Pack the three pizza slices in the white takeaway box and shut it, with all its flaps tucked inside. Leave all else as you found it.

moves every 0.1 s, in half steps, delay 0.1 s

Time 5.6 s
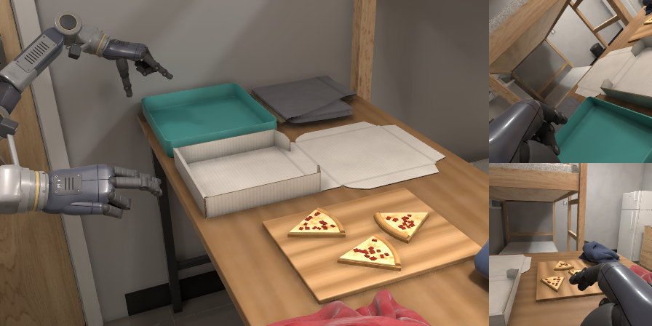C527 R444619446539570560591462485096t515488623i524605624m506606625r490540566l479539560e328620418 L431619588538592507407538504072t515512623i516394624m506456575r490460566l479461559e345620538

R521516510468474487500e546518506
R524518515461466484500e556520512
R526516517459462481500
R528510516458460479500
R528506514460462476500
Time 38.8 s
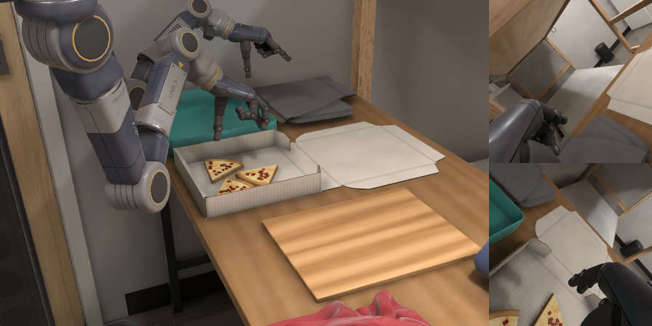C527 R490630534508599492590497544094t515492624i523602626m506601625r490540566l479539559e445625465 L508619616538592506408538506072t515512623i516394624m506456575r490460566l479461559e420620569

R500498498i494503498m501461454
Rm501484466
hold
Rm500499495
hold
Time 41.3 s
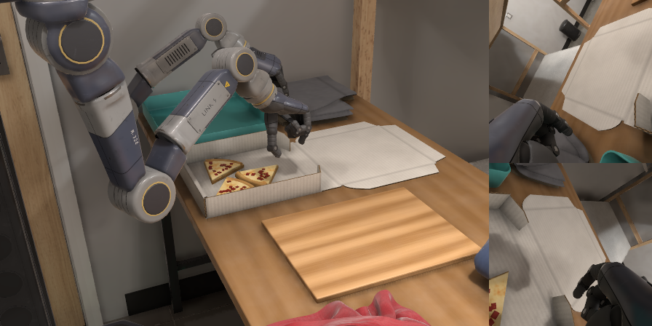C527 R518635519518596480572501569039t515509617i515582614m506544574r490540566l479539560e447625460 L509632588515596524402511517038t516487623i515412627m506457573r490460565l479461559e415624559

R527504484495490497500t500505492i501496494 L501512467508502508500t500496487i500508485
R527504484496490499500t501504493i501497497 L501512467508502506500t500497492i500509486
R529506483496490499500t501504496i501496498 L501512467506502507500t501495496i501510490
R527506484495490497500t501505498i500497500 L501512467506502507500t501490497i500504501m500500499r500500499l500500499
R527506484495492497500t501505499i501495500 L501512469506502507500t502483496i501508502m500500497r500500497l500500497
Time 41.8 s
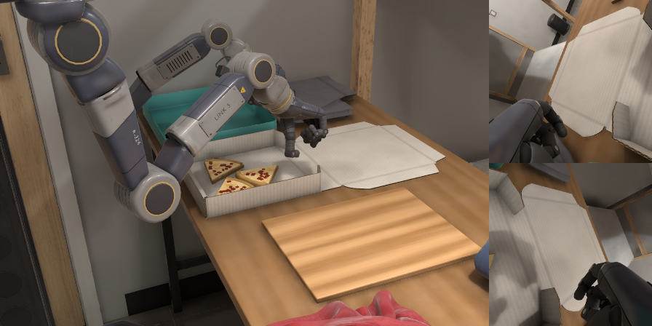C527 R526637515521595478565503576029t516516607i516576608m506544574r490540566l479539560e450625460 L509635580509595529402503519028t516483607i516424609m506456574r490460566l479461560e415624557

R527504484497492497500t500505500 L499512469506502509500t500497500i500501498m500501500r499500500l500501500
R523504484497492497500t500504500i500496500 L500510471506502507500t500501501i501504496m500500501r500500501l500500501
R518504488498492498500i500497500 L501508477505500505500
R512500491 L499504486
Ri500499500 L499500494t500499499i501505499m500500499r500500499l500500499
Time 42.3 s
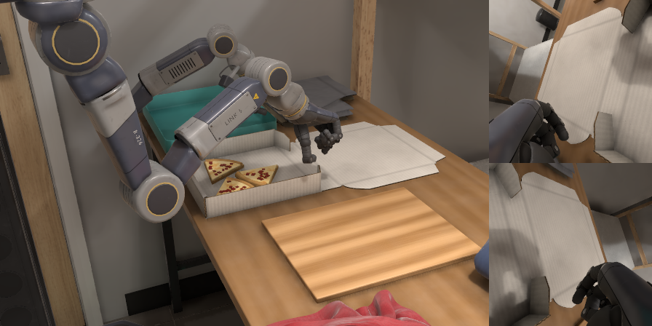C527 R532638511525594477560504580020t516522607i517571608m506544574r490540566l479539560e452624460 L510638573503594534402496520019t517476607i517429608m506456574r490460566l479461559e416624556

Rt500500499i500497499m500500499r500500499l500500499 L498500498t500500499i500501500m500500501r500500501l501500500
Rt501501500i500501500m499500500r500500499 Lm500500501r500500501l500500501
Ri500501500m500500501r501500500 Lt500501500m500500501r500500501l500500501
Rm500500501r500500501
R498504500l500500501 L498502500
R498522500 L500520500
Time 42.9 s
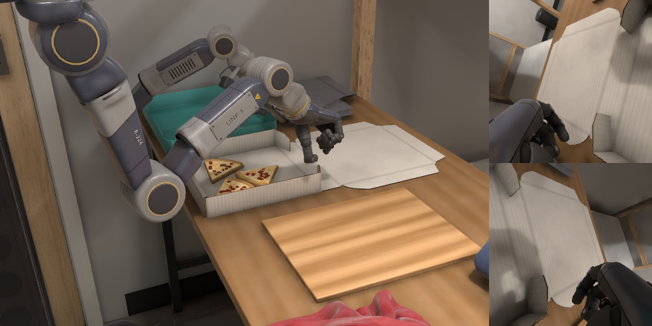C527 R533638511525594477560504580018t517524607i517570607m506544575r490540566l479539559e452624460 L510639572503594534402496520018t517476606i517430608m506456575r490460567l479461560e416624556

R500542500 L500542500
R500552500 L500552500
R498552500 L498552500
R497540503500506500500 L499540494500494500500
R493526506500514500500 L498528490500486500500
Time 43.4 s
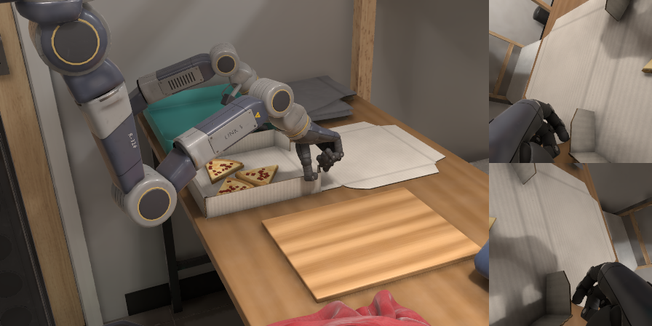C527 R533650511525594476560504580018t517524607i517570607m506544575r490540567l478539560e449625458 L510650573502594534402495519018t517477606i517430608m506456575r490460567l479461560e412625555

R492512508500518498500 L497512488500482500500
R492502508500514498500 L499502488500486500500
R491502506500500498500 L499502488502500500500t502499501
R491502506498486498500 L499502488504514499500
R491500506497474497500 L497500488504526499500
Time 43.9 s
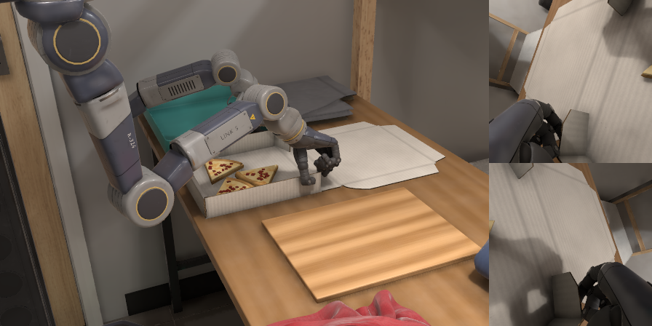C527 R532653512524594474566504575019t515523607i517570607m506544574r490540567l478539560e447625458 L510653571500594535401496512019t514477607i517430608m506456574r490460567l479461560e411625554

R490500509497466497500t503501499 L497502488504534499500t504498500
R489500507497464495500 L497502488505536497500
R489500507497464495500t504501499 L497500488505536497500t505498499
R489500507497464495500 L497500488505536497500t505498499
R491500506499464494500 L497502488505536497500t505498499
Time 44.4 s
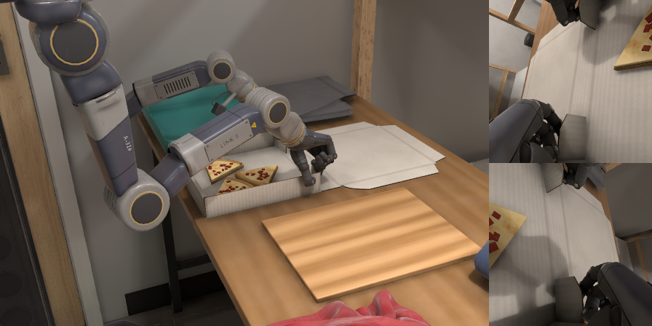C527 R531653513535592480541504591019t515523606i517570608m506544575r490540567l478539560e446626456 L510652570513592538409496541019t515477607i517430608m506456575r490460567l479461560e408626554

R491500506499464494500t504501499 L495502487505536497500t505497499
R489500507499462494500i500499500 L495500487505536497500
R489500505499462494500 L495502487505538497500
R489500505499464494500t503502500 L495502489503538497500
R489500505501464494500 L493502489503536497500
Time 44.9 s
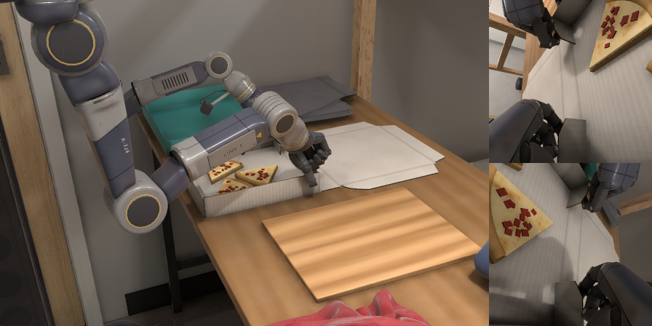C527 R530652514545589492509504600019t517523606i517570608m506544575r490540567l478539560e445626454 L510652568528589536427496569019t518477606i517430608m506456575r490460567l479461560e407626555

R488500503501462496500 L493502489503536495500t503496499
R488500501501464496500 L491500490503538495500
R488500503501466494500 L491500490503536495500t502496500
R490500502501470496500 L494500491503528495500
R492500500501476496500t500503500i500498500r500500499 L494500493502522498500t499497500i500502499
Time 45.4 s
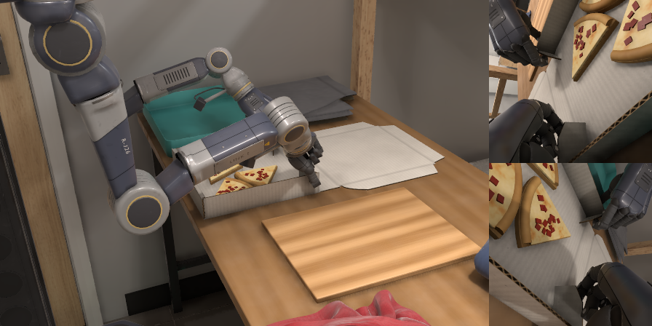C527 R529652515550587507477505597019t518523606i517570608m506544575r490540567l478539560e447626454 L509652567542587527452496588019t519477606i517430608m506456575r490460567l479461560e408626557

R491502496501482496500t499507498i501494498m500500498r500500498l501500498 L491502496502518498500t499494499i501506498m500500498r500500498l500500498
R490500490501484496500t499511497i502490496m500500497r500500497 L486500501501516496500t500490497i502510496m500500497r500500497l501500497
R489500486502484498500t501514496i502489495m500500497r500500497l501501497 L482500504501516496500t501486496i502511496m500500497r500500497
R491498486500484498500m500500497r500500497 L482498504502516498500m500500497r500500497l501499497
R491498490500486498500t502512496i501494499m500500497r500500497l501500497 L486498503502514500500t502488496i501506499m500500497r500500497
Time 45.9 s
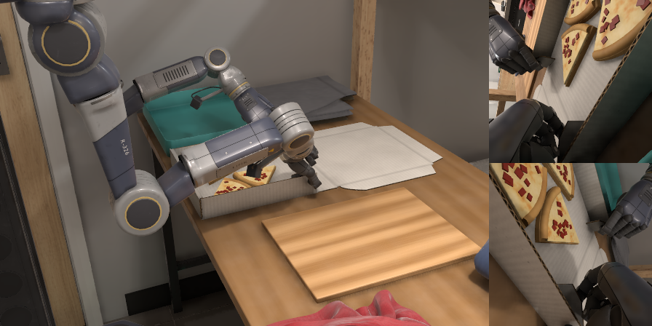C527 R527653513550585516464505593009t517528605i518561605m506544572r490540564l479539558e447626453 L507653567548585522465495594010t517472605i518438605m506456572r490460564l479461557e407626558

R494496491500490498500t502511496m500500497r500500497l500500498 L490498500500510500500t502489496i501505499m500500497r500500497l500500498
R494498491500492500500t501510496i500495500m500500497r500500497l500500498 L492498500500508500500t501490496i500505500m500500497r500500497l500500498
R494498493500492500500t501510496i501494499m500500497r500500497l500500498 L490498500500510500500t501490496i500506499m500500497r500500497l500500498
R492498494500490500500t501510496i501494499m500500497l500501498 L490498502500510500500t501490496i501506499m500500497l500499498
R492496494500490500500t501510496i501493499m500500497r500501498l500501498 L492498502500508500500t501490496i501506499m500500497r500499498l500499498
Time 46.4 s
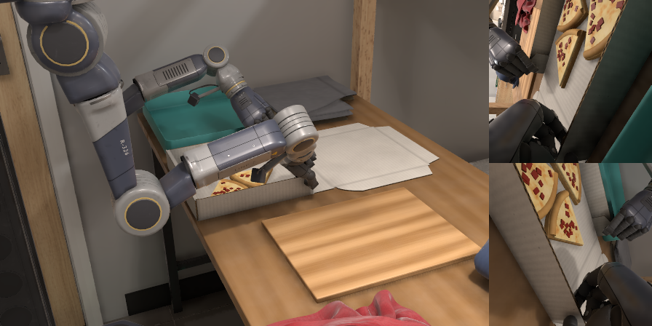C527 R526652510549585520455505589000t519538604i519555604m506544567r490540559l479540554e448626452 L504653568550585517475495597000t519462604i519445605m506456566r490460559l479460554e408626558

R496498493t501510495i501492498r500501498l500501498 L492498502500506500500t501494497i501504500m500500497r500499498l500499498
R498500492500496500500m500501498 L493498504t501493497i501506499m500499498
Rt501508496i501493498r500501499l500501499 L495500503500502500500r499499499l500499499
R499500496t501505498i501495499m500501499l500501499 Lt500494497i500506498m500499499
Rt500503498i500497499m500501499r499501499 Lt500497498i500504499r499499499
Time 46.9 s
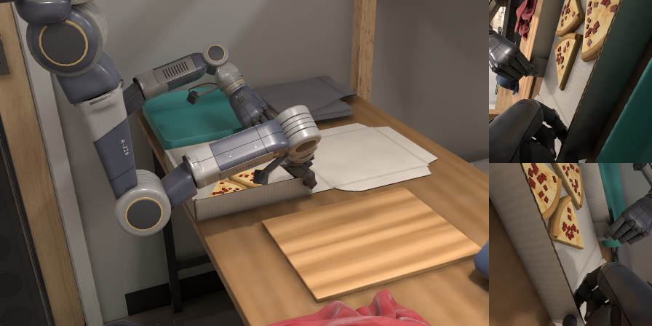C527 R525652510548585522451505587000t519539605i519556607m506545563r490541557l478542551e448626452 L503652568551585515479495598000t519461605i519444607m506455563r490459557l478458551e408625559

Rt500501499i500498500r499501499 Lt500498499i500503500r500498499
R504500499t500500499i500499500m500500501r500501500l501500501 L502500502t501500500i500502500m500500501r500499500
R506500501m500499503r500500502l501499502 L505500505t500501500i500501500m500500502r500500501l501501501
R509500502t500499501i500499500m500499504r500500503l501499503 L509500504m500501504r500501503l501501502
R511500502i500499500m500499504r500499503l500499503 L509500504t499501501m500501504r500501504l501501503
R511500502t500499501m500500504r500499503l500499503 L509500504t499501501m500501504l500501503
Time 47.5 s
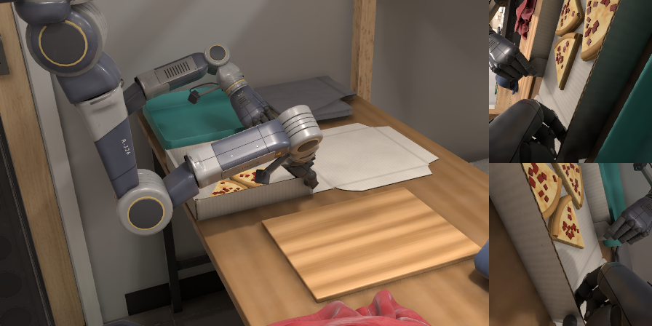C527 R526652510548585522451505587000t519538605i519557608m506544565r490542558l479541553e449625452 L504652569550585515479495598000t519462605i518443608m506456564r490458557l479459552e409625560

R509500502t499499500m500500504r500499503 L507498505m500500504r500500503l500501503
R507498503t499499500i500501500m500500506r500499505l500499504 L507498505t499501501i500499500
R507498503m500500505r500499505l501499504 L507498505m500500502r500500502l500500502
R509498502m500499503r500499503l501499503 L507498503m500500502r500500502l500500502
R507498503m500500502r500500502 L507500503i500501500m500500502r500500502
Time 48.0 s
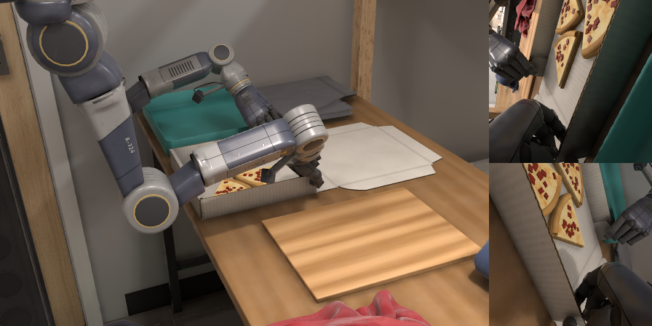C527 R529652511548585522451505587000t518537606i518558608m506543572r490540563l478540557e452625453 L506652570550585515479495598000t518463606i518442608m506456570r490459562l478460556e411625561

Ri500499500 Lm500500502r500500502l500500502
R500500500i500498500 Lm500500502r500500502
Li500502499m500500502
Ri500498499 Lm500500502r500501501
Lm500499503r500501501l501501501
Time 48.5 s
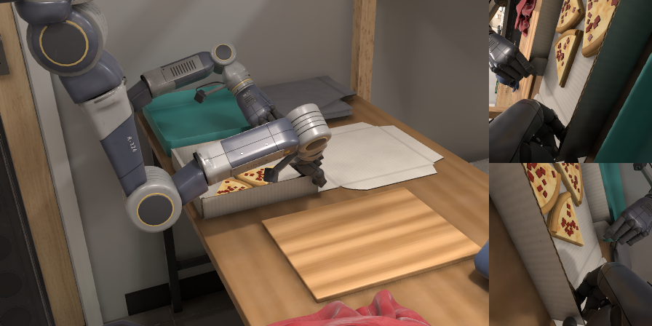C527 R530652511548585522451505587000t518536606i518558609m506543574r490540566l479539559e453624453 L508652570551585515479495598000t517463607i518441608m506457572r490459565l478460559e412624561

Ri500498499
Rt500499500i500499499 Lt500502500i500501499
R500500500500504500500i500500499m499501501 L502500500500496500500m500499503
R500500502500510500500t500496501i500502499 L503500497500490500500t500504500i500498499
R501500504500516498500i500503499 L505500497500482500500t501504500i500497499
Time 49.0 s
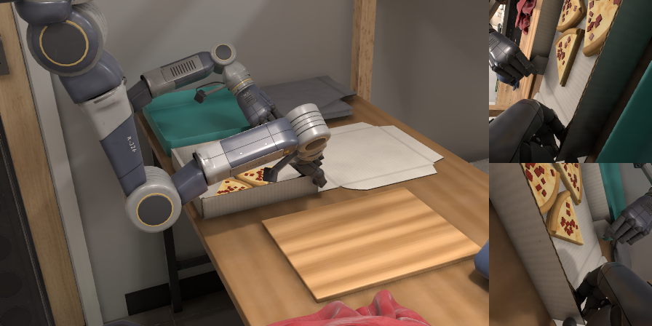C527 R530652511548585522452505587000t518536606i518558608m506543574r490540566l479539559e453624453 L508652570550585516478495597000t517464607i518441608m506456574r490460566l479461560e412624561

R501500506500520500500t500496500i499504499 L505500497500478498500t500503500
R502498508502522500500t500497500i499505500 L505500497500476498500t500504500i499495499
R502498508502522500500t500496500i499505500m500499500 L505500495500476500500i499495500m499501500
R501500506500522500500t500496500i499504500 L507500494500478500500t500505500i499494500
R502498508500520500500t500496500i500503500m501499499 L507500496500478500500
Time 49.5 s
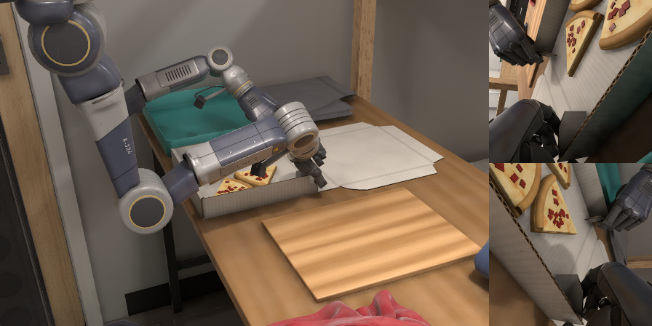C527 R531652513552585513469505595009t517531606i518565607m506544575r490540566l479539559e449625453 L510652570546585525459495591009t517470606i518435607m506456575r490460566l479461560e409625558

R502498508500520500500t500496500i500503501 L507498496498476500500t499505500i499496500m500500499
R503498505500522502500t499496500i499503500 L508498498498474502500t499504500
R506496507501524504500t499496500i499504500 L510496500497474503500t499505500i499496500
R508496506501524504500t499497500 L510492500497474503500t500504500
R508494506501524504500t500495500i500504500 L511480502495476503500t500505500i500496500
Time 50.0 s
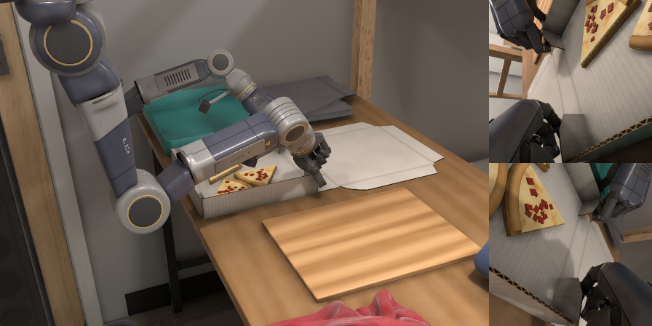C527 R533652514551586501491504600018t517524606i517571607m507543574r490540566l479539559e447626454 L512652570537587534437496578020t517477606i517429607m506456574r490460566l479461560e408626557

R507488505501522506500t500496500i500503500 L508468500497480503500i500497500
R507468503501520506500t500496500i500503500 L494450491498488500500
R506448501503516505500i499503500 L476434477500496498500
R518442498512510508500t499498500 L453444457503508493500
R532450495521504512500t499498500i499502500 L436464437506520488500
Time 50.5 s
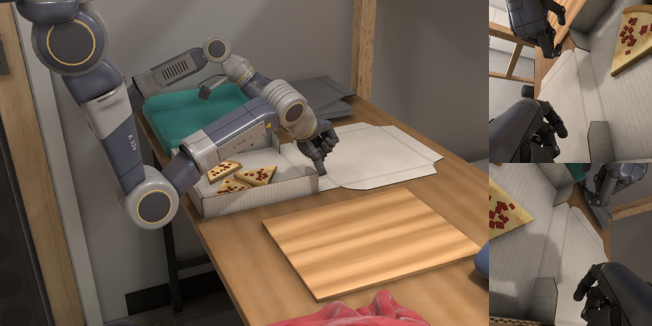C527 R535646515546588494508503600025t517519606i517575607m507543574r490540566l479539559e450625456 L511642568532588536428497570025t517481606i517425607m506456574r490460566l479461560e410625556

R541466493528498514500i500501500 L429478422507526486500
R543480492530496516500t500498501i500502500 L430482420509528486500
R543486492530496516500 L445488412508526488500
R541488493530496514500t500498501i500502501 L464494406506522490500t500498500i500502500
R543490492530496514500 L487502398503520493500t500497500i500503500m500500499
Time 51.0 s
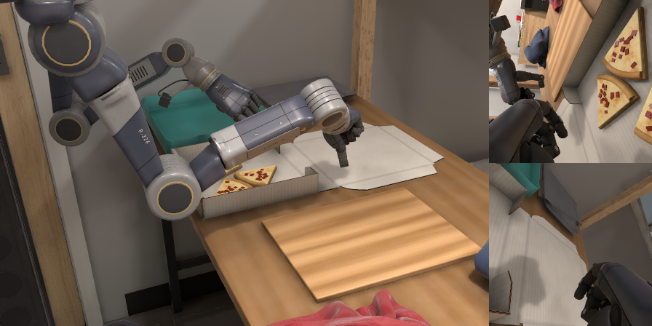C527 R546637514532593519509477597030t516516607i516578607m507543574r490540566l479539559e461621457 L495635545551580532447500585025t517481606i517425607m506456574r490460566l479461560e391627549

R543492492532496513500t499497502i499502503 L505508398501516496500t500498500i500502500m501500500
R544496494532494513500 L520510399502514498500i500502500
R546502494530496514500 L524512400502512498500t500495499i501505499m500500497r500500498l500500498
R546518496525496513500 L524512400500512498500t500498500i500503500m499500500r500500501l501500500
R543536498521498510500 L523512402500510498500r500499500l501500500
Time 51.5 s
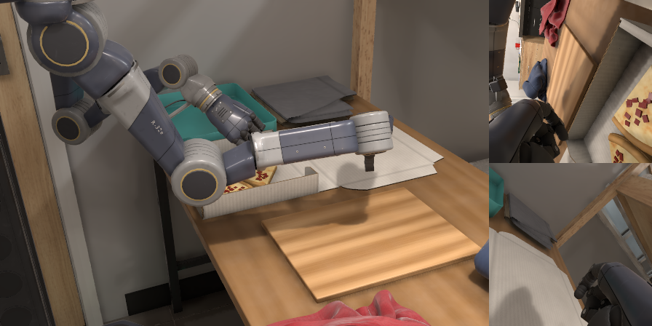C527 R558637514519587546510452587034t515513609i515580611m507543574r490540566l479539559e473615457 L499637517558577527459499591018t517477606i517430607m506456573r490460565l479461559e394627551

R529544502513498505500 L519508420500508498500t501495499i501505499m500500499r500499499l500500499
R515542503504500501500 L513506442500508498500t500501500i500501500m500500501r499500500l500500501
R505526503 L507502470t500496499i501505499m501500499r500500499l500500499
Lt500501501i499497501m500500502r500500501l500500501
Lr500500501
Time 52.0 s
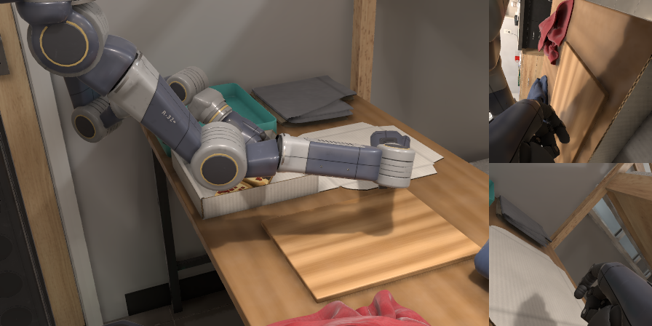C527 R565646514515583553511445583034t515513609i515580611m507543574r490540566l479539559e482607458 L503639501560577523464500593015t517475606i518433607m506457573r490460565l479461559e405627552

L496500501t500502501
Li500499500
hold
L498500502
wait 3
L494522499t500498499i500501500
